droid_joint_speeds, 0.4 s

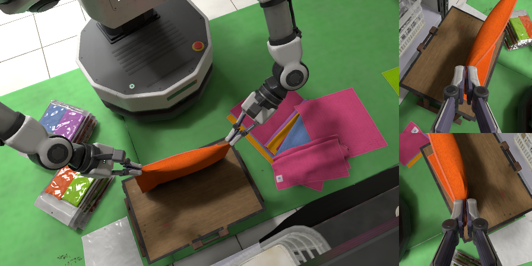R joints 139 34 113 33 -19 72, 539 -298 461, 30 50 -82, 80 -60 -7, 2. L joints 120 -17 83 81 -55 57, 621 -43 461, 5 -75 -66, -98 -17 13, 2. Torso joints 166. Camera 822 -259 1166, -35 20 -92, 58 81 -4

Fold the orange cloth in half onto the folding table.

[-0.39, -0.17, -0.35, 0.61, -0.08, -0.51, 1.00, -0.38, 0.00, -0.48, -0.05, 0.19, 0.17, 1.00, 0.000]
